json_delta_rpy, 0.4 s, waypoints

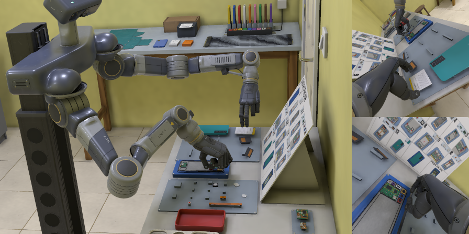R 512 -80 25, 4 2 -100, 100 2 4, 5, tips 17 32 106, 18 61 108, 6 43 74, -10 40 66, -22 39 59. L 591 259 57, 0 -3 -100, 5 100 -3, 65, tips 15 -7 124, 24 -87 126, 6 -87 125, -10 -41 66, -22 -39 60. Base. Camera 700 -1602 895, -19 90 -40, 98 17 -8

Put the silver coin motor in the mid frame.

{"right": {"position": {"x": -56.6, "y": -153.0, "z": -1.3}, "rotation": {"roll": -1.0, "pitch": 0.8, "yaw": 22.1}, "thumb": {"thumb_x": 0.3, "thumb_y": -0.3, "thumb_z": 0.0}, "index": {"index_x": -0.1, "index_y": 0.3, "index_z": -0.4}, "middle": {"middle_x": 0.1, "middle_y": 0.3, "middle_z": -0.8}, "ring": {"ring_x": 0.0, "ring_y": -0.1, "ring_z": 0.0}, "little": {"little_x": 0.2, "little_y": -0.2, "little_z": -0.2}}, "left": {"position": {"x": -0.3, "y": -0.9, "z": 0.6}, "rotation": {"roll": 0.1, "pitch": 0.0, "yaw": 0.0}, "grip": 0.69, "thumb": {"thumb_x": 0.1, "thumb_y": 0.2, "thumb_z": 0.0}, "middle": {"middle_x": -0.3, "middle_y": -0.1, "middle_z": -0.1}, "ring": {"ring_x": 0.0, "ring_y": 0.0, "ring_z": 0.4}, "little": {"little_x": 0.1, "little_y": 0.1, "little_z": 0.3}}}
